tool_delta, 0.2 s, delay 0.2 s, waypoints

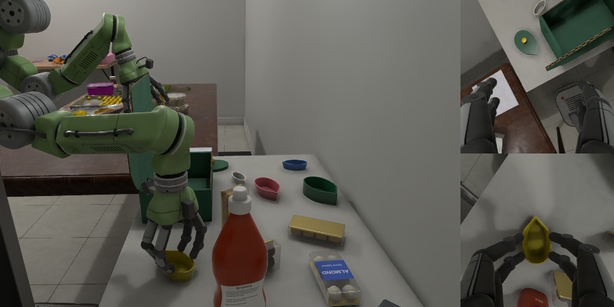R -109 435 582, 0 100 0, 67 0 74, 39, tips 18 -28 146, 18 27 146, -18 27 146, -18 -29 146. L -263 265 1116, 34 94 -1, -47 16 -87, 126, tips 18 74 147, 18 -74 147, -18 -74 147, -18 74 147. Base. Camera 473, 0 36 93, 100 1 0

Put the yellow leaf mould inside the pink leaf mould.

R501499491499500500479t500507500i500492498m500492498r500509498 L501500501
